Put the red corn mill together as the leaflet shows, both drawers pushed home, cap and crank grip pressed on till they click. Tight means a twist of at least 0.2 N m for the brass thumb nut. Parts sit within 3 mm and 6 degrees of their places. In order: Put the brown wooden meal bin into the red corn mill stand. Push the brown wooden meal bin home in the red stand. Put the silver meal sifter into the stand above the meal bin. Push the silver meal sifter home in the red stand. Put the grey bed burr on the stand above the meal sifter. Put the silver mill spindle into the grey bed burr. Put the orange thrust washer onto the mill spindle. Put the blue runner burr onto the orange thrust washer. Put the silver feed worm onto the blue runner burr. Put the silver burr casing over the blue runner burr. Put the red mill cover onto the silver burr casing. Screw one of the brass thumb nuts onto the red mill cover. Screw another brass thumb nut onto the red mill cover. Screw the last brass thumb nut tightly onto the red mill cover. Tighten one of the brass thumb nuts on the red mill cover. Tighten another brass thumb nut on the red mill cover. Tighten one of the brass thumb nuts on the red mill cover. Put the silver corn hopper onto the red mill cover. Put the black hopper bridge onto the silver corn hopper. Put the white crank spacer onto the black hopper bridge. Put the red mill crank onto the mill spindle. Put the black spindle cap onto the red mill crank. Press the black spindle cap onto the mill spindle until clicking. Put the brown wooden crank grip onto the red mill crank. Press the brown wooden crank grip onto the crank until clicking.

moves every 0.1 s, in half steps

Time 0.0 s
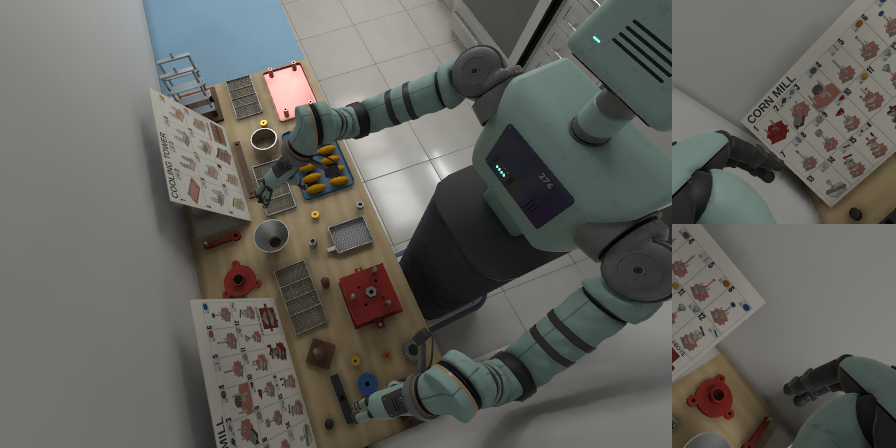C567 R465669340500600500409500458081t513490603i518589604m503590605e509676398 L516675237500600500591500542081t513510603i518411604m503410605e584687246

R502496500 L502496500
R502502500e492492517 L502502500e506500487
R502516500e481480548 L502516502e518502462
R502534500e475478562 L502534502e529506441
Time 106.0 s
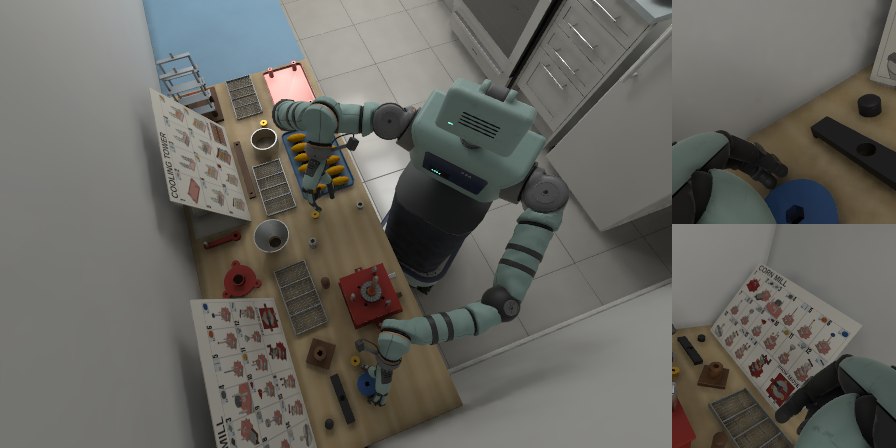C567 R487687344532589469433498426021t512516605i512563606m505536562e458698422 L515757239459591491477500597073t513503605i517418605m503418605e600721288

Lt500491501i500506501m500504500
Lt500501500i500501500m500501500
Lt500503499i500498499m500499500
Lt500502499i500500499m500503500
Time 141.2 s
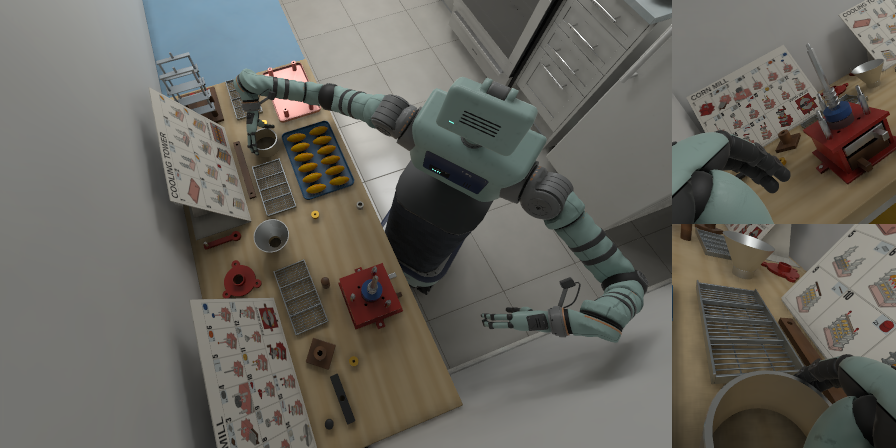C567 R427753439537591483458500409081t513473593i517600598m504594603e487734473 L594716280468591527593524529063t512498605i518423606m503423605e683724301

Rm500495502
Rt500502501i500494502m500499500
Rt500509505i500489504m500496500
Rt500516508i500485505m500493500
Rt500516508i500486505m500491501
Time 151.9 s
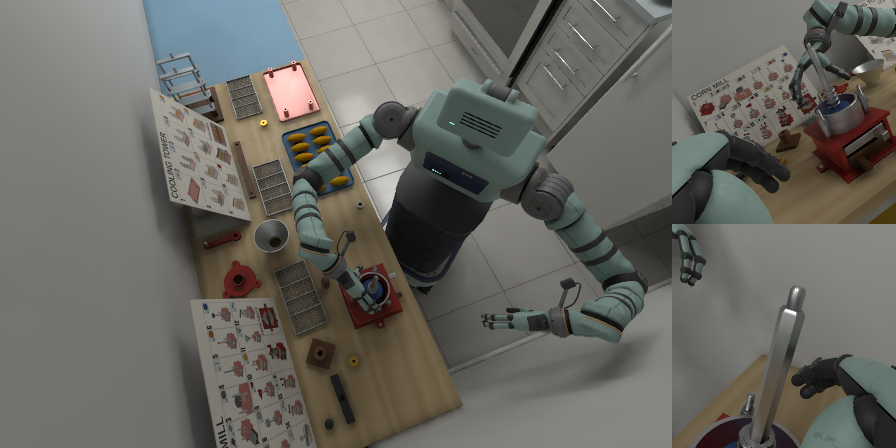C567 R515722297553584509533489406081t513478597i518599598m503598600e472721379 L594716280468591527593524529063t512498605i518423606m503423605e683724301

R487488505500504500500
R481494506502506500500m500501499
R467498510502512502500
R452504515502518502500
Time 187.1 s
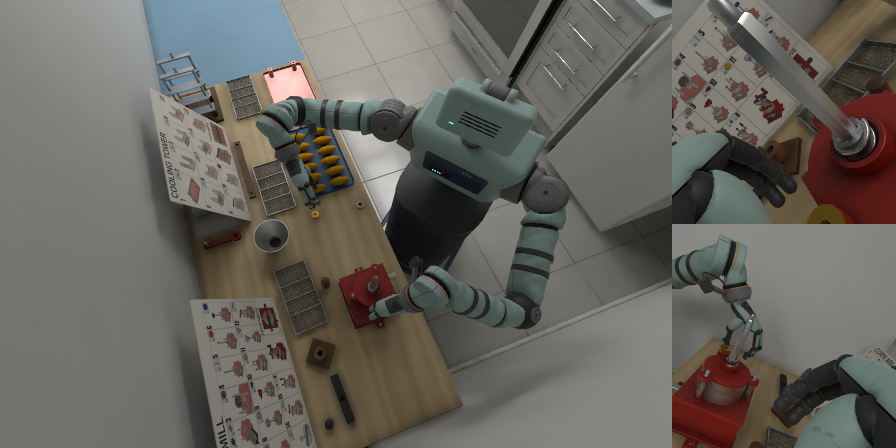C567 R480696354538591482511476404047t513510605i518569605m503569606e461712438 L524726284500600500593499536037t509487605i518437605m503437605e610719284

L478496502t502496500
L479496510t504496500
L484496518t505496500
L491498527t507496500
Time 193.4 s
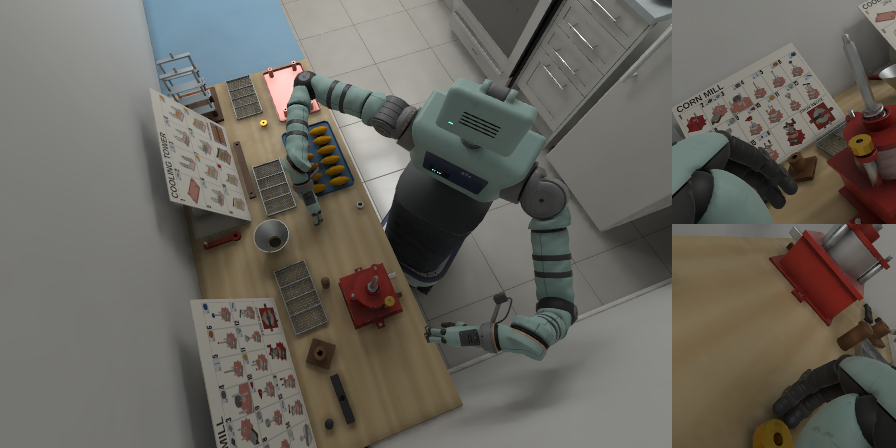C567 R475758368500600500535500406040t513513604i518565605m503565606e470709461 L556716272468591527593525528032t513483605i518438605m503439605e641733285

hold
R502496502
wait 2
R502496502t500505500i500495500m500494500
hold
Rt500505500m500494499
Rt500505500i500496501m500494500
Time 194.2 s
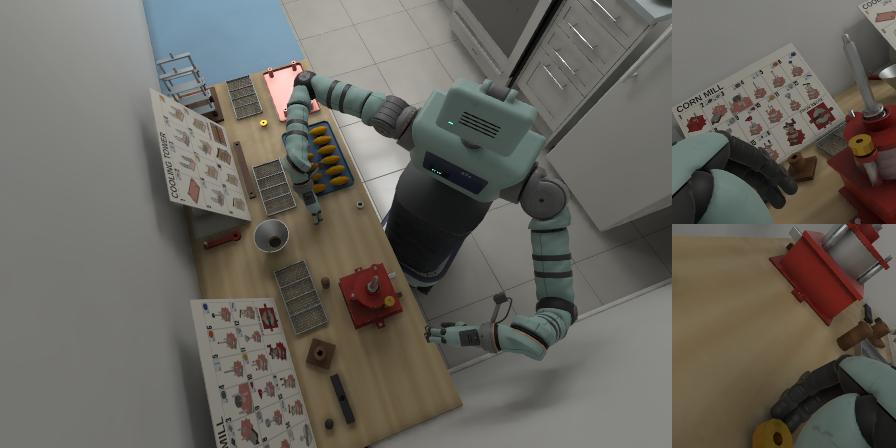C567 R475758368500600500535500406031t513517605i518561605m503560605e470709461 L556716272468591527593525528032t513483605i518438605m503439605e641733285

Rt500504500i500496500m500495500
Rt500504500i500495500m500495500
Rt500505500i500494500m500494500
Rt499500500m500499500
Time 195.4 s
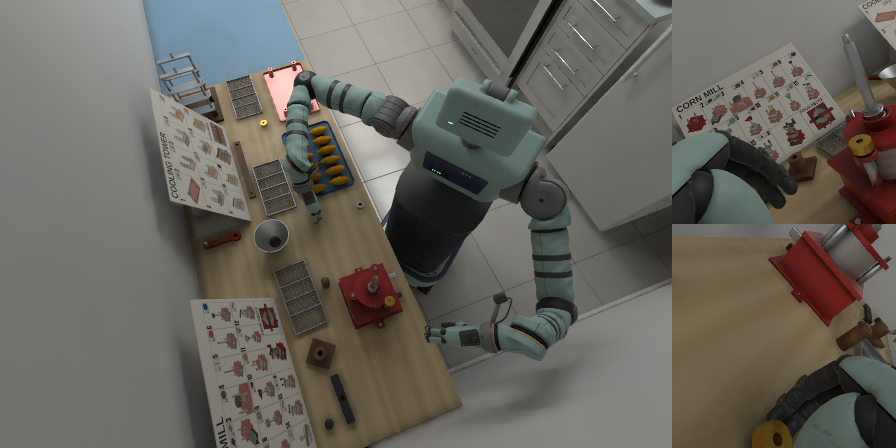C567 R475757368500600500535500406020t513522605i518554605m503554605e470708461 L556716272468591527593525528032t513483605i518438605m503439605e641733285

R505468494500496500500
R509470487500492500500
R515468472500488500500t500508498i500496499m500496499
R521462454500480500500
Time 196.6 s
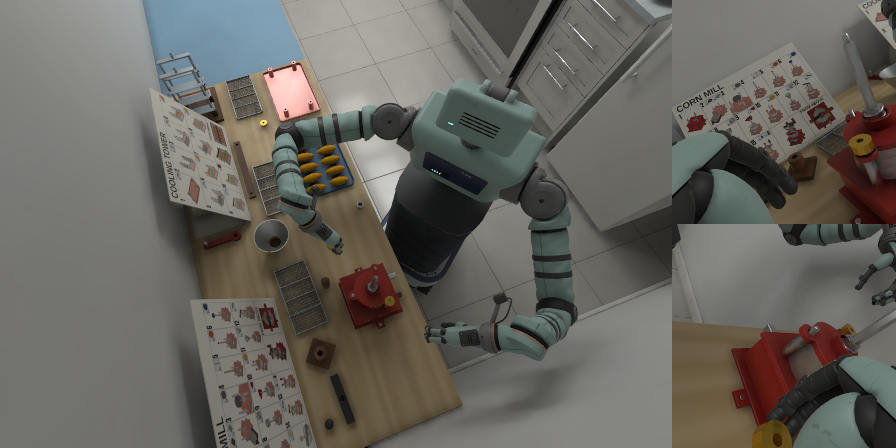C567 R491729329500600501581500441019t513522605i518554605m503554605e459709407 L556716272468591527593524528032t513483605i518438605m503439605e641733285

R538452412498464500500
R538456410498464500500
R538458414498466500500
R537460418496468500500
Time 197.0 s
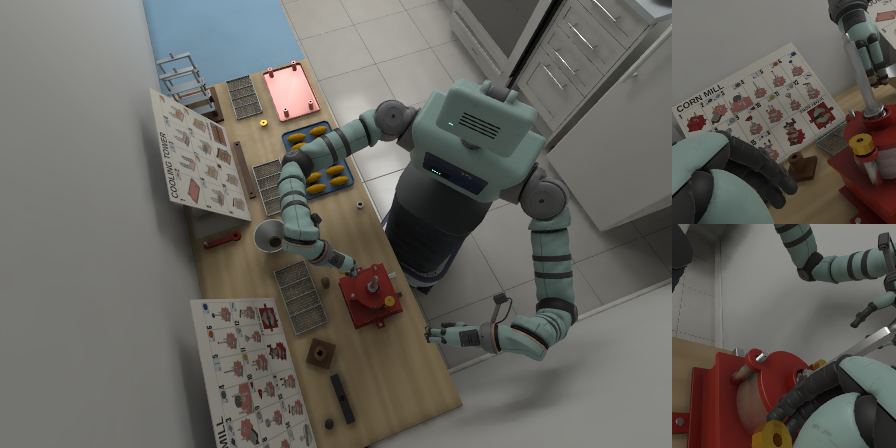C567 R499720309500600502594500466019t513522605i518554605m503554605e468703380 L556716272468591527593525528032t513483605i518438605m503439605e641733285

R530468431496474500500
R522476450498482500500
R513488469498488502500
R508504483498492502500
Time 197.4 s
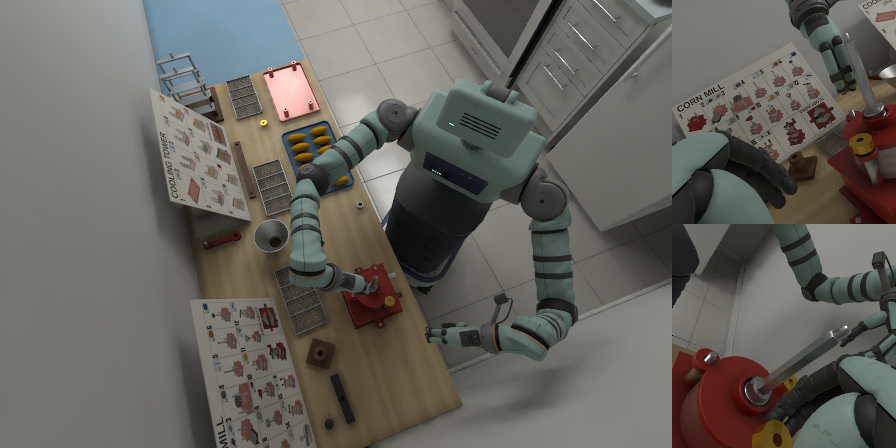C567 R505715296500600501598500482019t513522605i518554605m503554605e479697365 L556716272468591527593525528032t513483605i518438605m503439605e641733285

R503516492498496500500
R500526498t499508498i500496499m500496499
R500522502
R500510504
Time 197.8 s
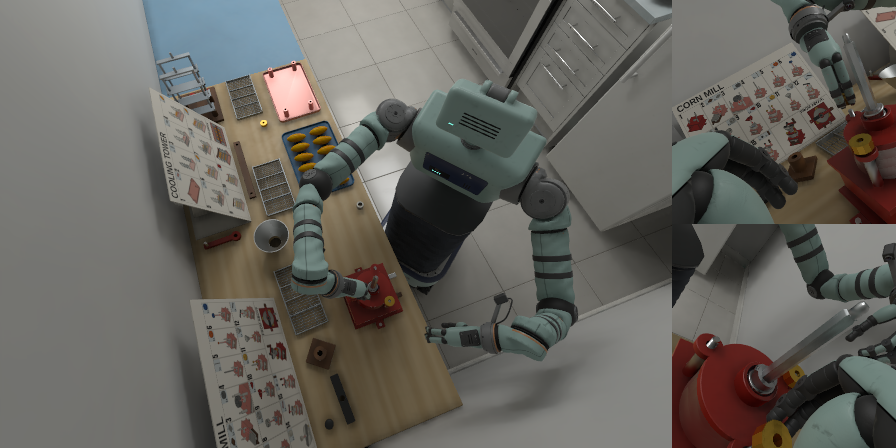C567 R505720294500600501599500483020t513522604i518554605m503554606e480700364 L556716272468591527593525528032t513483605i518438605m503439605e641733285

hold
hold
R502500504496500500500
R502504504494500499500
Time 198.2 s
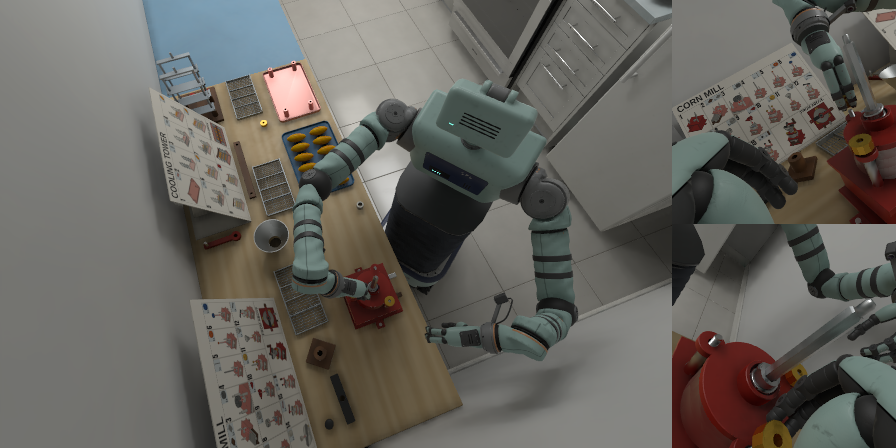C567 R505721295500600500599500483020t513522604i518554605m503554606e480701364 L556716272468591527593525528032t513483605i518438605m503439605e641733285

R500508504
R500508504
R500508504
R500508504
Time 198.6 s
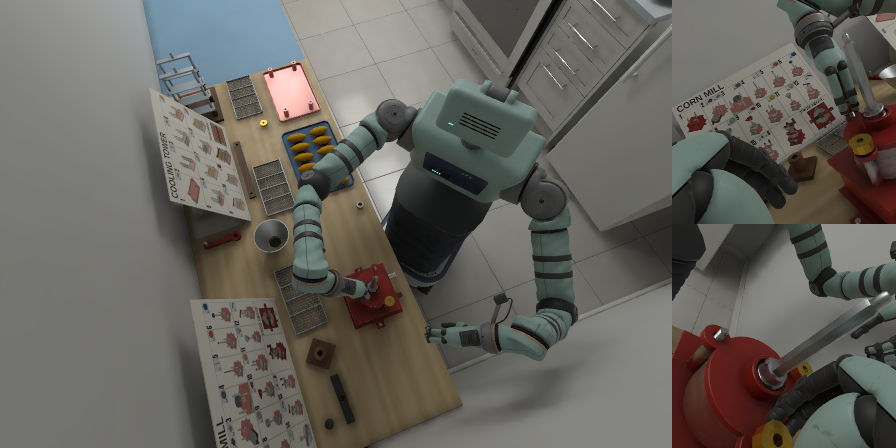C567 R505724295500600498599499483020t512522604i518554605m503554606e479703365 L556716272468591527593525528032t513483605i518438605m503439605e641733285

hold
hold
R502498504t502509498m501495498
hold
R502496504500506500500t502510498i500496499m501494498
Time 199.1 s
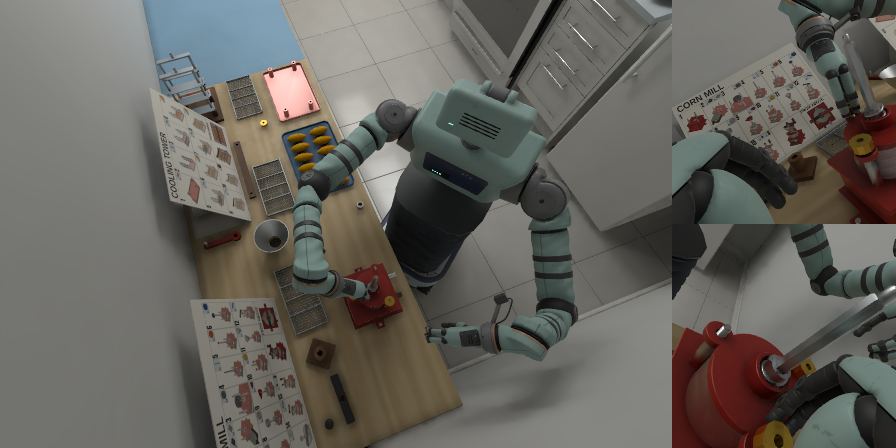C567 R505725295500600498599499483020t512522604i518554605m503554606e479703365 L556716272468591527593525528032t513483605i518438605m503439605e641733285

R502496502502536500500t502512497i499494498
R502496500502568500500t502514496i499493498m500493497
R500496502500582500500t502515496
R500496502500586498500
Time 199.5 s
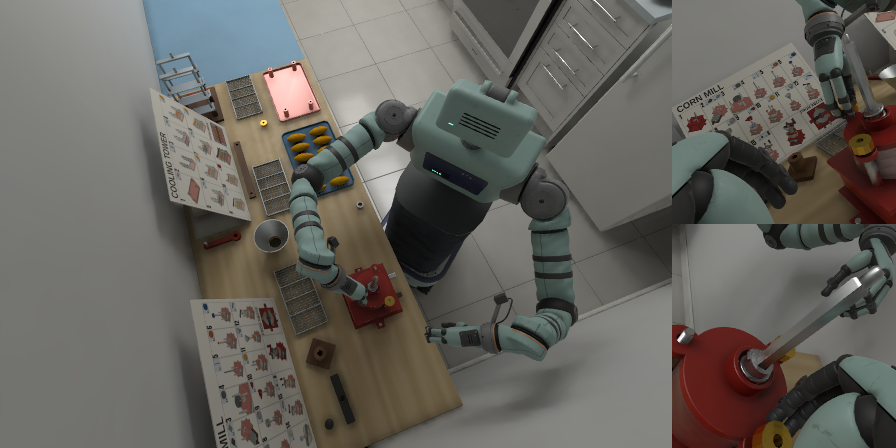C567 R505724294499600500583500444019t513522604i518554605m503554606e473705373 L556716272468591527593525528032t513483605i518438605m503439605e641733285

R500496500500586498500e476498536
R502496500500584500500
R502496502498584500500
R500496502498580500500
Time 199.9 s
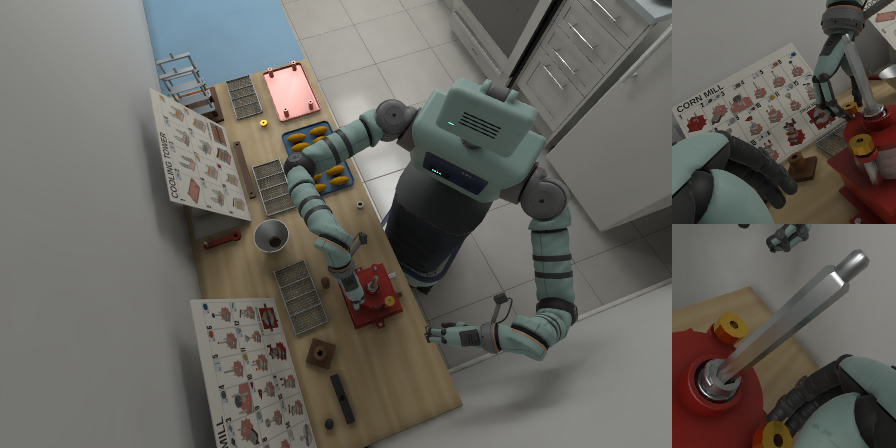C567 R505725294500600500531500405019t513522604i518554605m503554605e468702380 L556716272468591527593525528032t513483605i518438605m503439605e641733285

R500496502498550498500
hold
R502494502500502500500t500512497i500494498
Rt500509498i500495499m501494498
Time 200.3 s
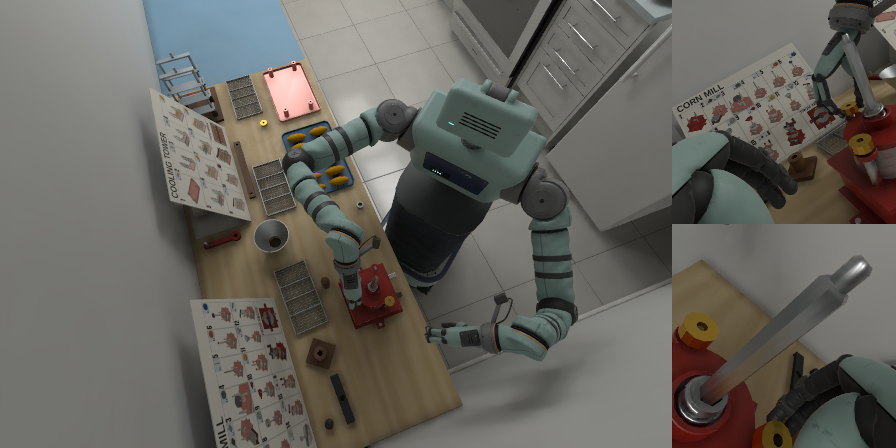C567 R505725294500600499509499400019t513522604i518554605m503554605e468699380 L556716272468591527593525528032t513483605i518438605m503439605e641733285

Rt500510498
R502496502t500509498i500496499m500496498
R500496500t500503499i500499499m500498499
R500496496t500500499i500501500m500501500
R499496492t500499500i500502500m500502500
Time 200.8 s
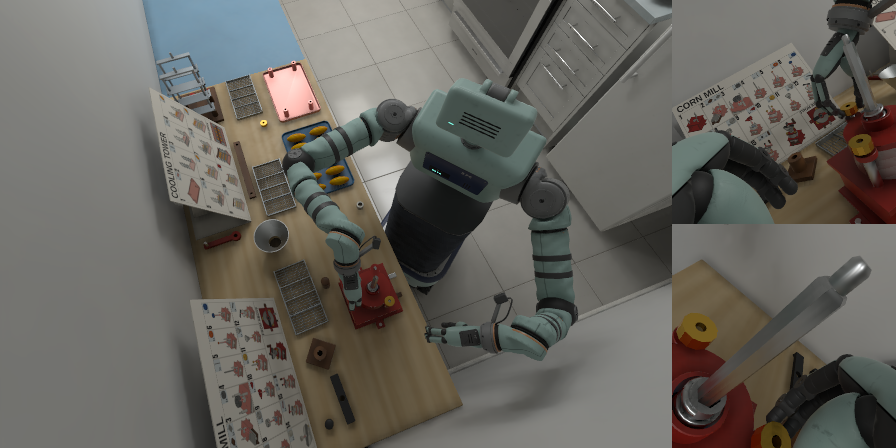C567 R505724293500600499510499400022t513520605i518554605m503554605e468699380 L556716272468591527593525528032t513483605i518438605m503439605e641733285

R499498488t500499500i500503500m500503500
R509498487i500503500m500503500
R517498488t499500499i500506500m500507500
R518500486i500506500
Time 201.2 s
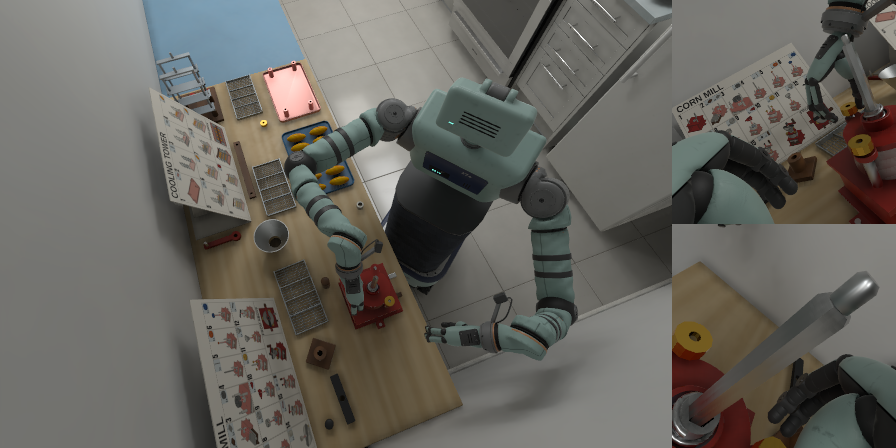C567 R507724291500600499510499400034t512511605i518558605m503558605e470699377 L556716272468591527593525528032t513483605i518438605m503439605e641733285

R514500481t500505499
R506498479t500508499
R494498477500500500500t499510499
R486498482t497511499
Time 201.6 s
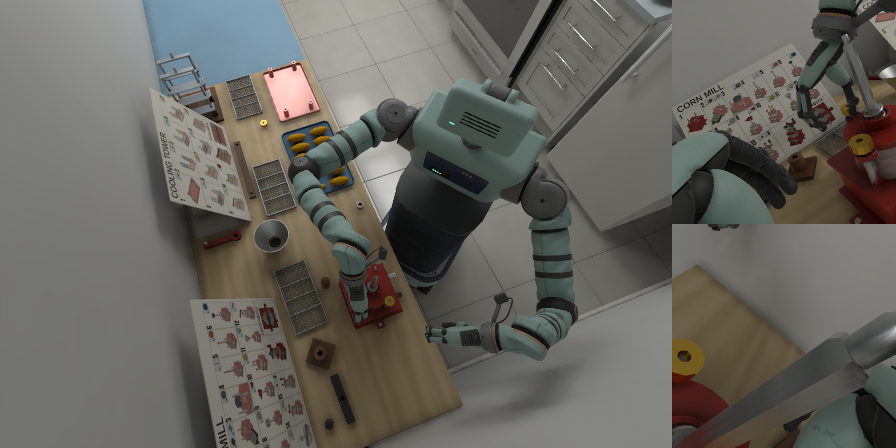C567 R509725286500600500509500400038t517511604i518562605m503563605e473699373 L556716272468591527593525528032t513483605i518438605m503439605e641733285

R477498489t495510499
R472498499t493506500
R473498509t492501500
R478498518t493497501
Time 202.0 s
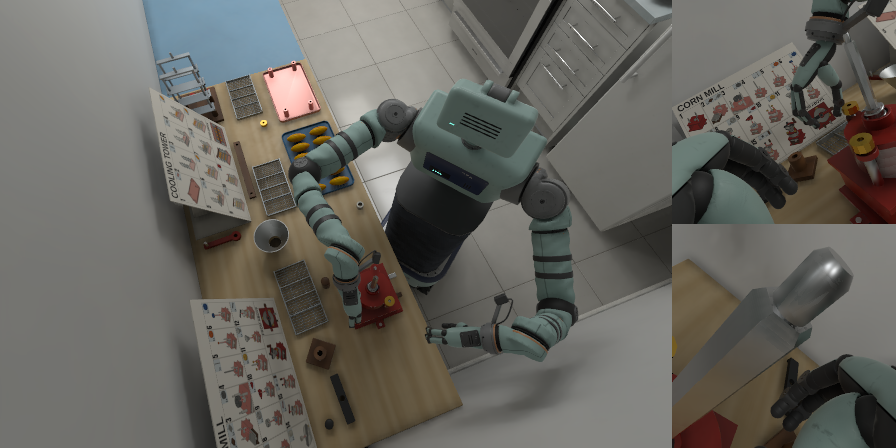C567 R504724285500600500509500400025t514525603i518562605m503563605e472699374 L556716271468591527593525528032t513483605i518438605m503439605e641733285

R485500525t494493501
R495500526t497491501
R505500527t499489501
R513498524t502489501
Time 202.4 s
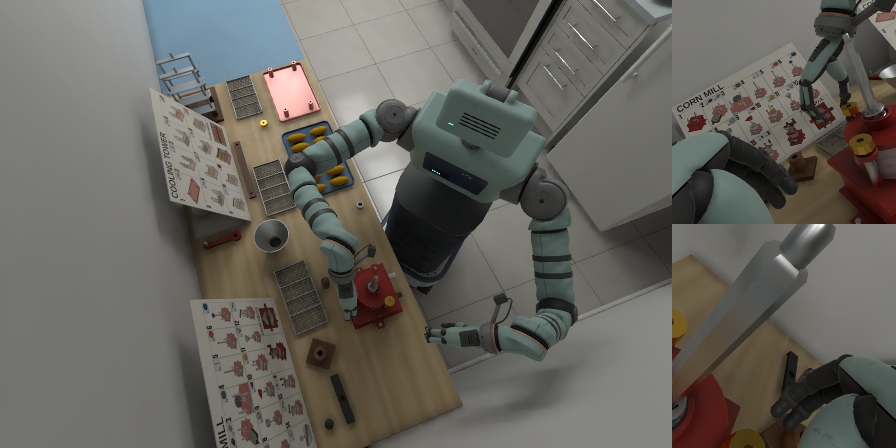C567 R502725289500600499510499400029t507521603i518562605m503563605e469699377 L556716272468591527593525528032t513483605i518438605m503439605e641733285

R520498516t504490501
R525498507t507493501
R527498497t508497501
R521498488t508501501
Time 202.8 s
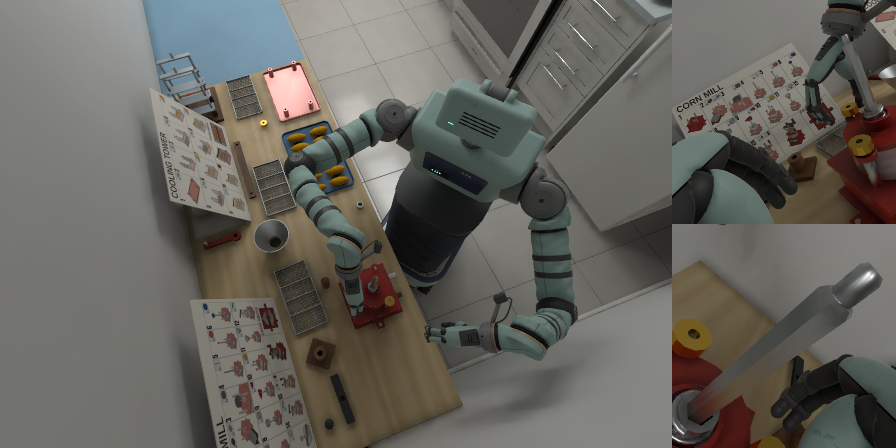C567 R507725291500600499510499400042t509508604i518562605m503563605e470699377 L556716272468591527593525528032t513483605i518438605m503439605e641733285

R514498481t507505500
R504498480t504507500
R494496481t501508500
R488496485t499509500
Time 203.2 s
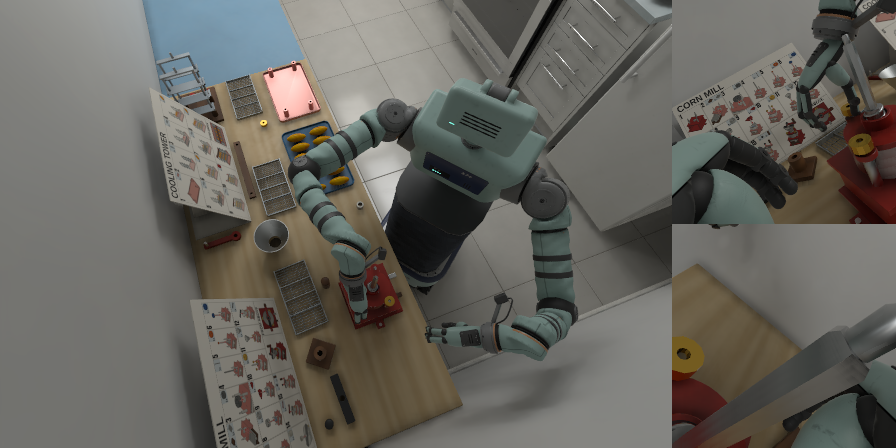C567 R508725286500600500509500400041t519509605i518562605m503563605e472699373 L556716272468591527593525528032t513483605i518438605m503439605e641733285

R479498490t496510499
R474498497
R473500507t491504499
R476500517t491499500
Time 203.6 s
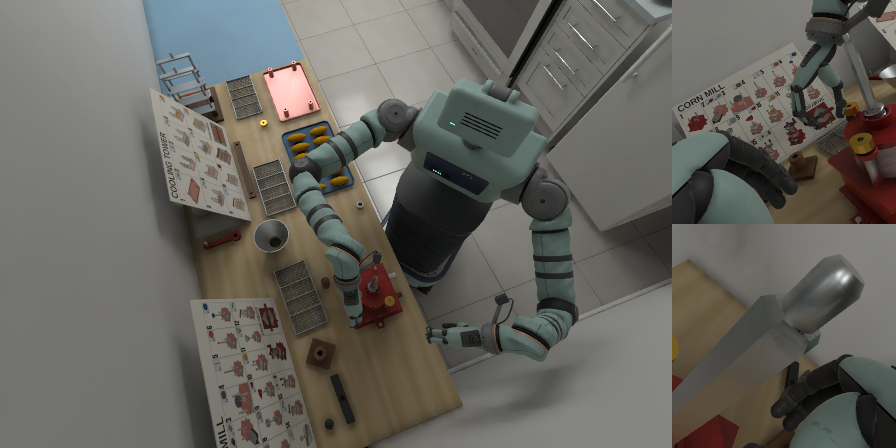C567 R505725284500600500509500400026t520524603i518562605m503563605e472699373 L556716271468591527593525528032t513483605i518438605m503439605e641733285

R481500524t489494501
R493500529t491490502
R505500531t494486502
R515500524t499485502
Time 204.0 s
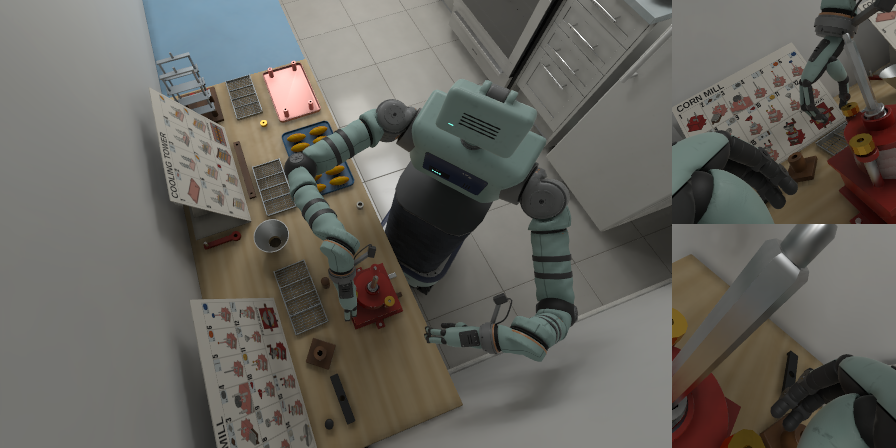C567 R502725289500600499509499400027t507523603i518562605m503563605e469699378 L556716272468591527593525528032t513483605i518438605m503439605e641733285

R520498516t502487501
R525498507t506491501
R524498499t507496501
R519498490t506500501
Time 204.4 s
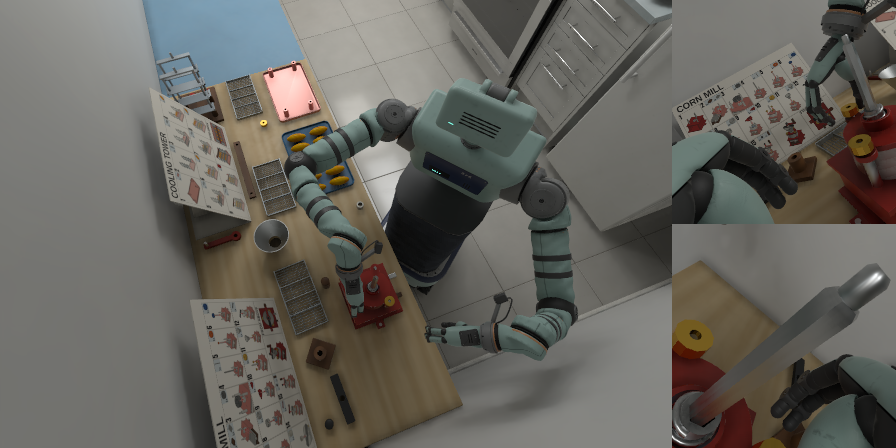C567 R507725291500600499510499400043t509507604i518562605m503563605e470699377 L556716272468591527593525528032t513483605i518438605m503439605e641733285

R512498483t505504500
R504498480t504506500
R494496479t502509500
R488496483t499511500
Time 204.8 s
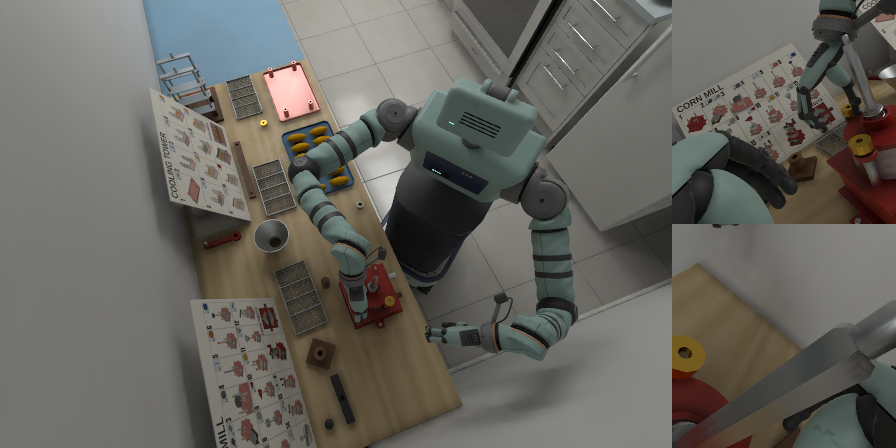C567 R508725286500600500509500400044t518506605i518562605m503563605e472699373 L556716272468591527593525528032t513483605i518438605m503439605e641733285

R479498488t496513499
R472498497t494511499
R471498507t493507499
R476500517t491501500
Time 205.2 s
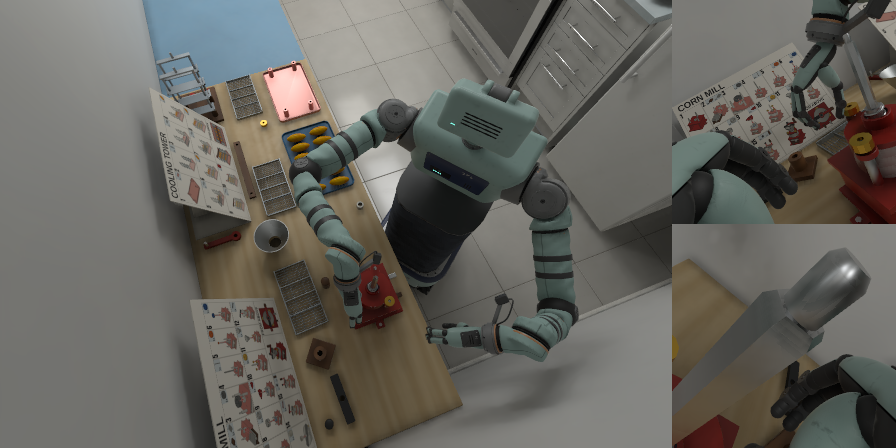C567 R505725284500600500509500400026t519523603i518562605m503563605e472700373 L556716271468591527593525528032t513483605i518438605m503439605e641733285

R483500526t490496500
R493500529t490491501
R503500530t493487502
R514498536t498485502
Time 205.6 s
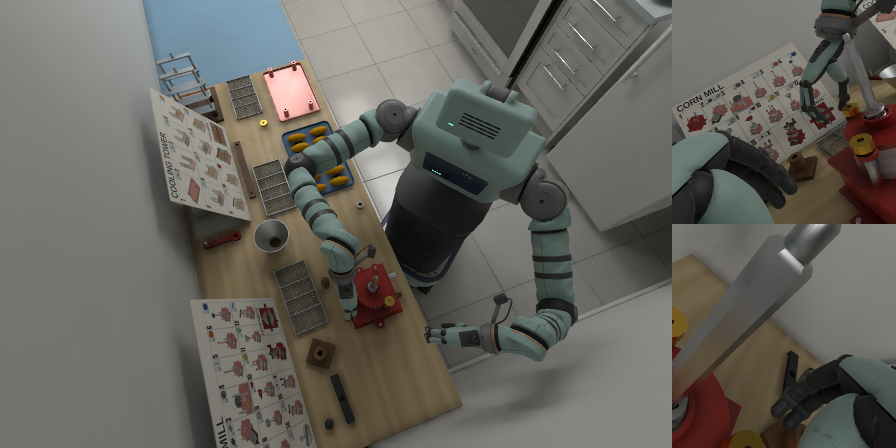C567 R502725289500600499509499400025t506524602i518562605m503563605e469700378 L556716272468591527593525528032t513483605i518438605m503439605e641733285

R520498536t502486502
R517496524t505490501
Rt505499501
Rt504503500
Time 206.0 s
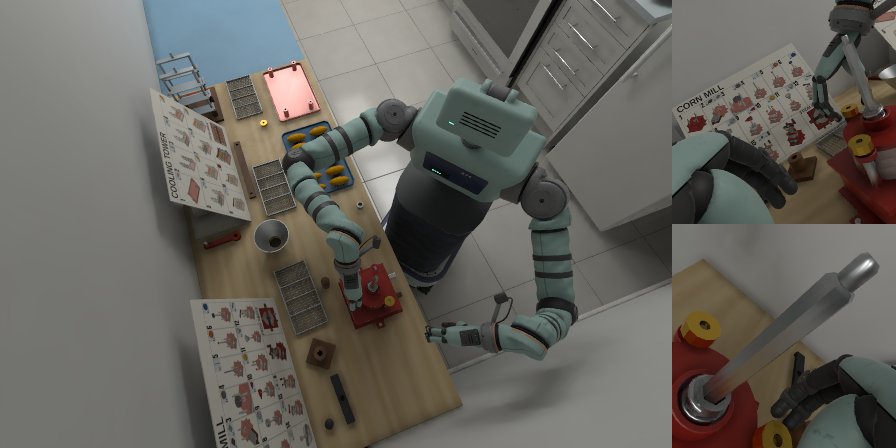C567 R505725294500600499509499400039t509511604i518562605m503563605e468699380 L556716272468591527593525528032t513483605i518438605m503439605e641733285

R500498502t503505500
hold
hold
R498498496
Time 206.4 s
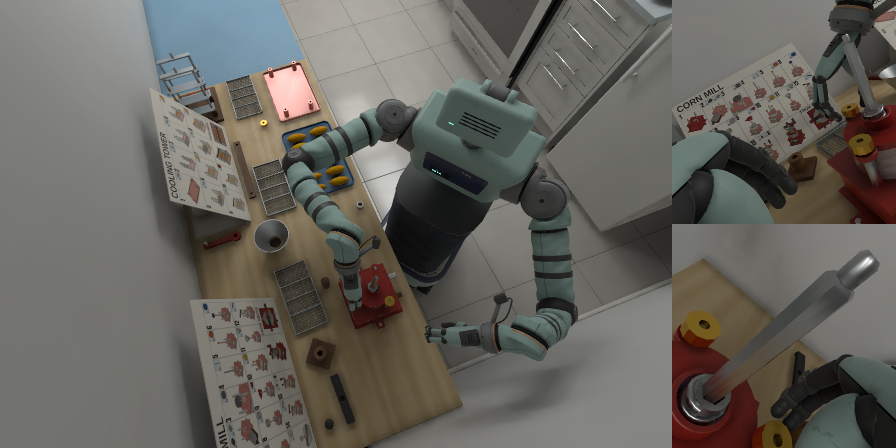C567 R505725294500600500510500400034t512516604i518562605m503563605e468699380 L556716272468591527593525528032t513483605i518438605m503439605e641733285

R500498486
R510498485
R519496490
R522496486t501504500
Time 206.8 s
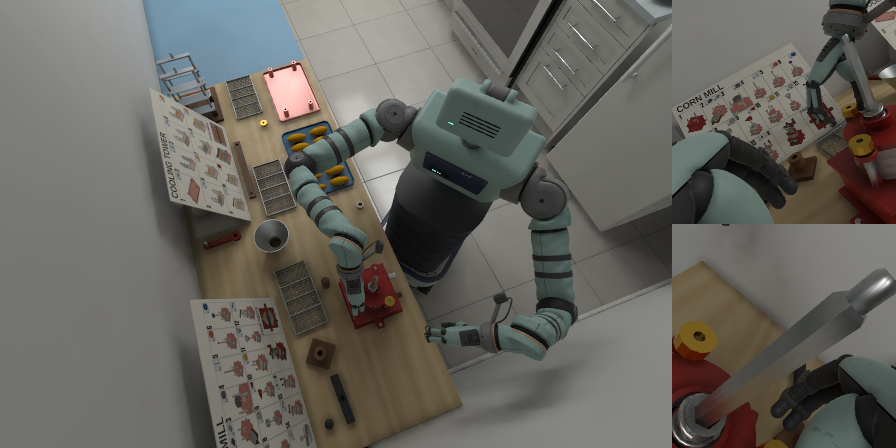C567 R508725291500600500510500400039t512511605i518562605m503563605e470699377 L556716272468591527593525528032t513483605i518438605m503439605e641733285

R516498480t501506500
R505498476t501508500
R495498475t500509499
R484498480t498509499
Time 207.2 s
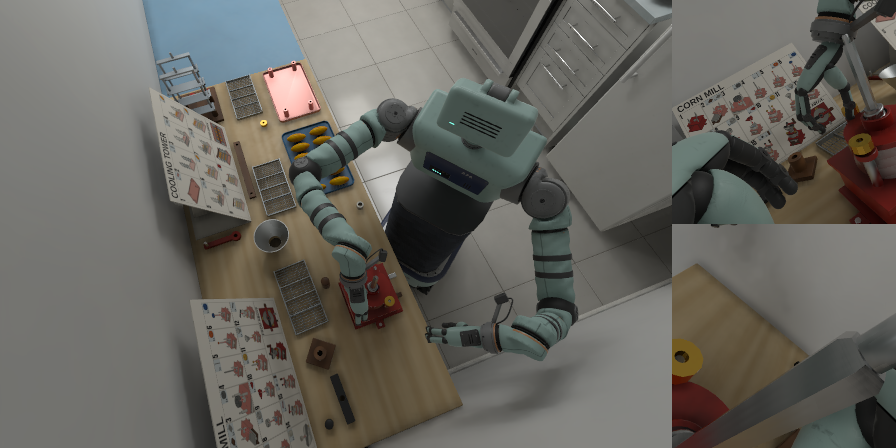C567 R509725285500600500510500400034t516516605i518562605m503563605e473699373 L556716272468591527593525528032t513483605i518438605m503439605e641733285

R475496489t496507499
R472496499t495503499
R473498509t494499500
R478498520t495496500
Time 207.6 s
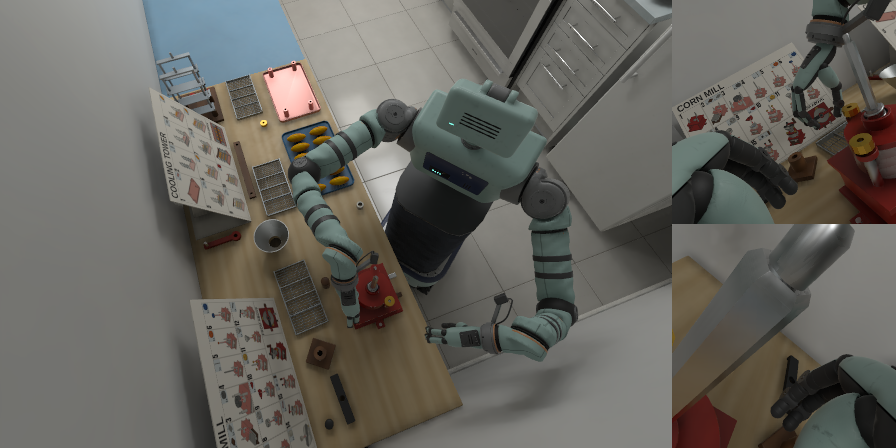C567 R503725285500600500509500400026t512523603i518562605m503563605e472700374 L556716272468591527593525528032t513483605i518438605m503439605e641733285

R485498525t497495501
R497498528t498492501
R507498529t500491501
R515498526t502491501
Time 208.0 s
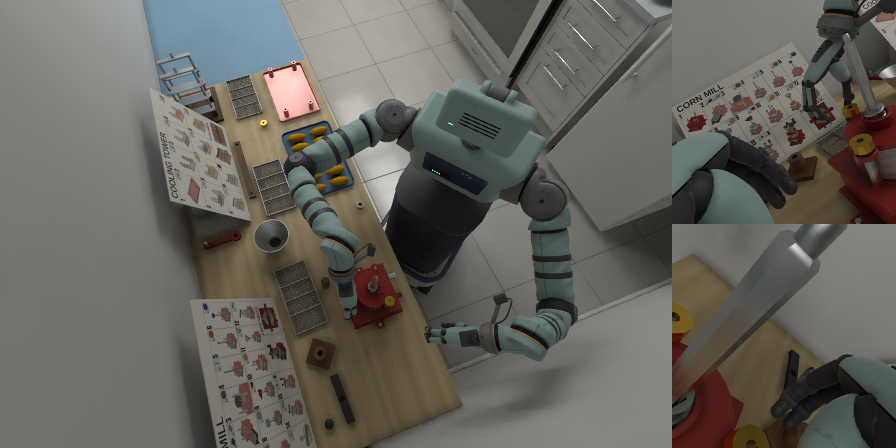C567 R502726290500600499510499400031t507519604i518562605m503563605e469700378 L556716272468591527593525528032t513483605i518438605m503439605e641733285

R522498519t504492501
R527496507t506494501
R529496495t507498501
R524498487t505501500
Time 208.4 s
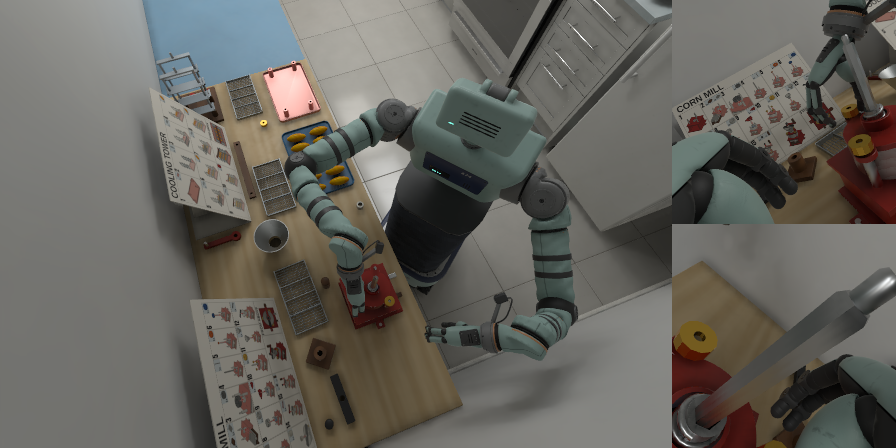C567 R508725290500600500510500400040t513510605i518562605m503563605e470699377 L556716272468591527593525528032t513483605i518438605m503439605e641733285

R514498479t503504500
R504498478t501505500
R494496479t499506500
R486496482t498506500
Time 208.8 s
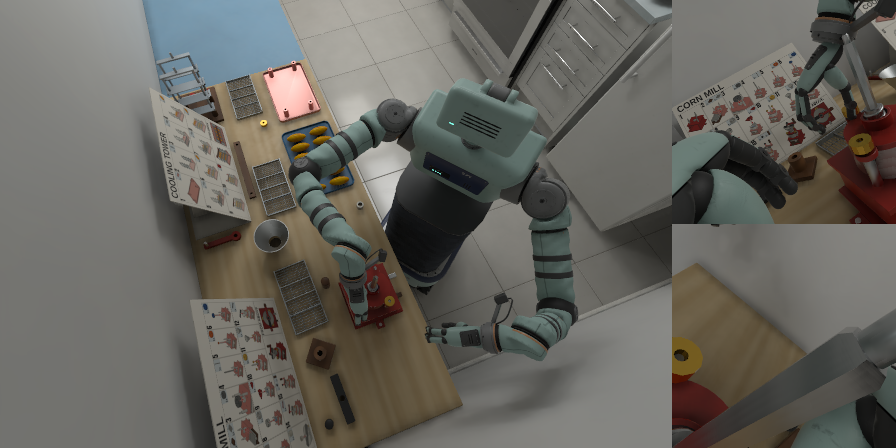C567 R508726285500600500510500400037t518513605i518562605m503563605e473699373 L556716272468591527593525528032t513483605i518438605m503439605e641733285

R477496489t496506499
R472498499t494504499
R471498509t492501499
R476498519t492497500
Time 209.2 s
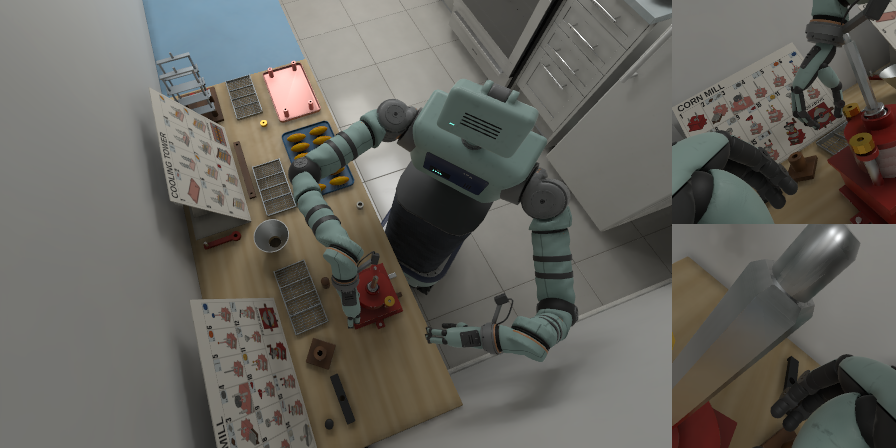C567 R503725285500600500509500400027t515523603i518562605m503563605e472700373 L556716271468591527593525528032t513483605i518438605m503439605e641733285

R483500528t493494501
R494500532t495492501
R504498533t498490501
R516498534t501491501
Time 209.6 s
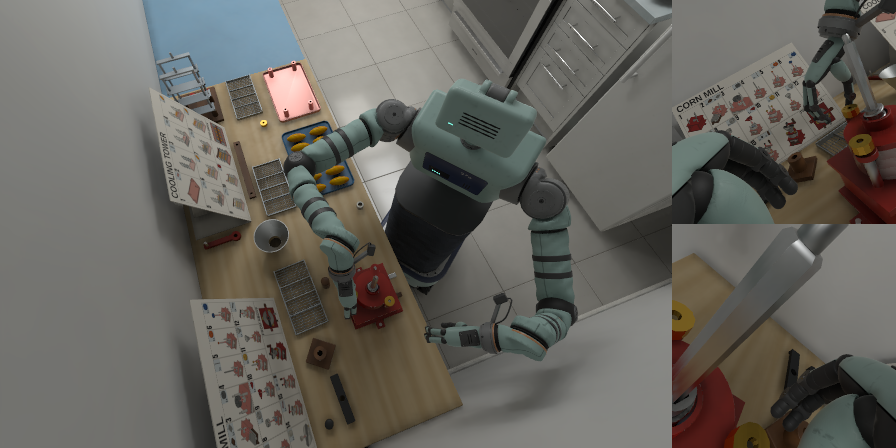C567 R503726291500600499510499400033t507517604i518562605m503563605e469700378 L556716272468591527593525528032t513483605i518438605m503439605e641733285

R525496533t504493501
R516496520t504498501
Rt503501500
Rt502503500
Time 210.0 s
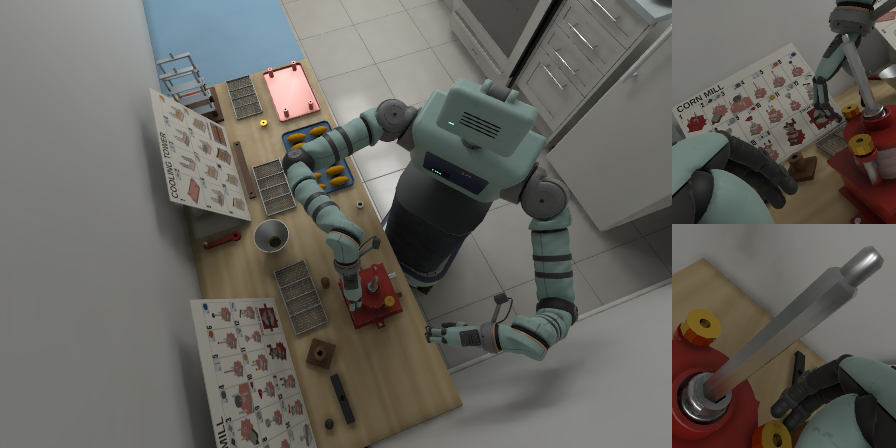C567 R505726294500600499509499400036t511514605i518562605m503563605e468699380 L556716272468591527593525528032t513483605i518438605m503439605e641733285

hold
R502496504t501503500i500499500m500499500
Rt501504499i500498500m500498499
Rt501502500i500499500m500499500
hold
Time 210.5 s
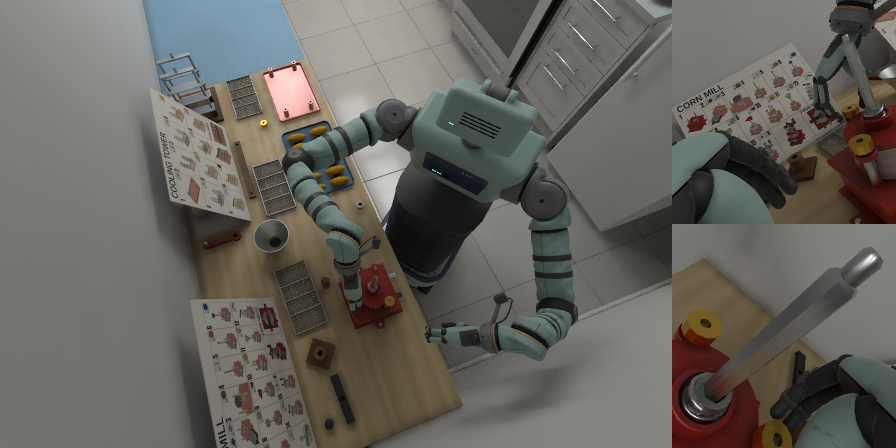C567 R505725294500600500510500400031t513518604i518561605m503561605e468699380 L556716272468591527593525528032t513483605i518438605m503439605e641733285

R500496502
R502484502
R502470502
R500468502
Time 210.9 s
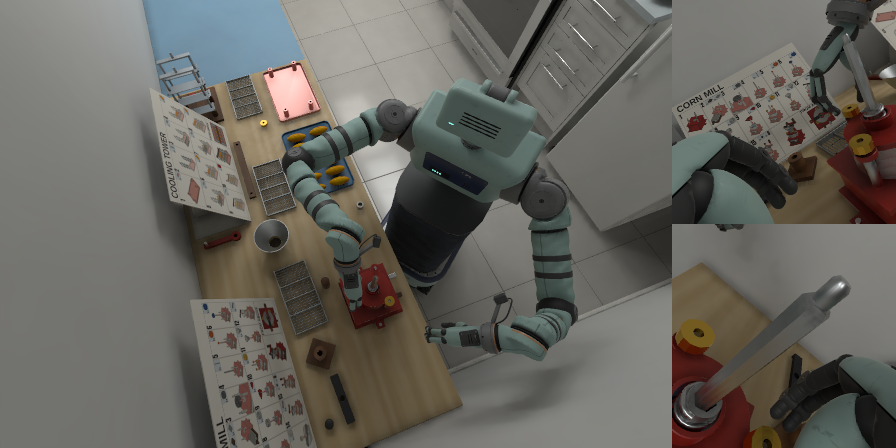C567 R505722294500600500510500400031t513517604i518561605m503562605e468697380 L556716272468591527593525528032t513483605i518438605m503439605e641733285

R500472502
R502482502
hold
R500496504
hold
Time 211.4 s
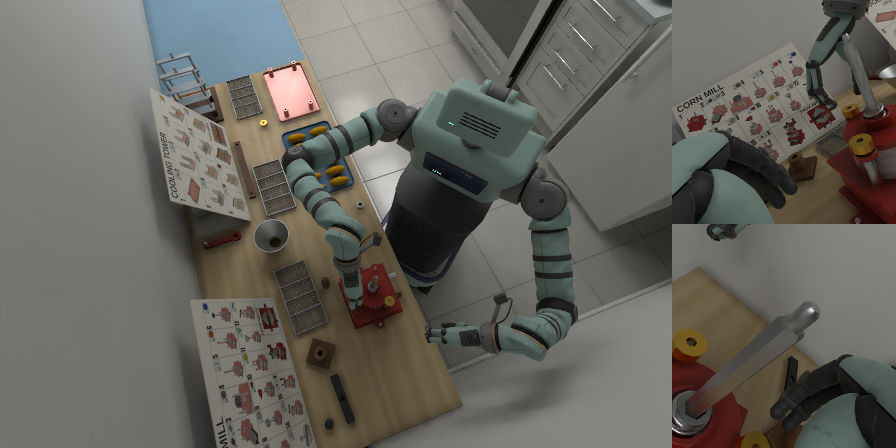C567 R505719294500600500510500400031t513517604i518561605m503562605e468695380 L556716272468591527593525528032t513483605i518438605m503439605e641733285

Re503514494
R502498502e508536485
Re512554479
Re517562476
